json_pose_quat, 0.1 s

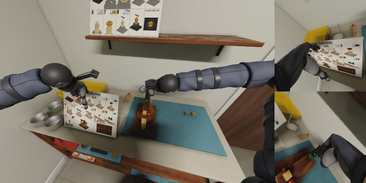R 550 -144 284, 23 3 -97, 96 16 23, 0, tips 22 45 81, 17 48 125, 6 44 75, -10 40 66, -22 39 60. L 521 200 316, 0 0 -100, -96 -26 0, 96, tips 15 13 123, 24 -106 124, 6 -106 125, -10 -40 66, -21 -39 59. Base. Camera 135 -13 648, 77 -12 -63, -15 -99 0
{"right": {"position": [0.550, -0.144, 0.284], "rotation": [0.078, 0.643, 0.757, 0.084], "gripper": 0.000, "thumb": [0.022, 0.045, 0.081], "index": [0.017, 0.048, 0.125], "middle": [0.006, 0.044, 0.075], "ring": [-0.010, 0.040, 0.066], "little": [-0.022, 0.039, 0.060]}, "left": {"position": [0.521, 0.200, 0.316], "rotation": [0.002, 0.795, -0.606, 0.001], "gripper": 0.096, "thumb": [0.015, 0.013, 0.123], "index": [0.024, -0.106, 0.124], "middle": [0.006, -0.106, 0.125], "ring": [-0.010, -0.040, 0.066], "little": [-0.021, -0.039, 0.059]}, "base": [0.000, 0.000, 0.000]}

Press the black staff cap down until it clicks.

{"right": {"position": [0.550, -0.144, 0.278], "thumb": [0.021, 0.045, 0.081]}, "left": {"index": [0.024, -0.105, 0.124], "ring": [-0.010, -0.040, 0.067]}}
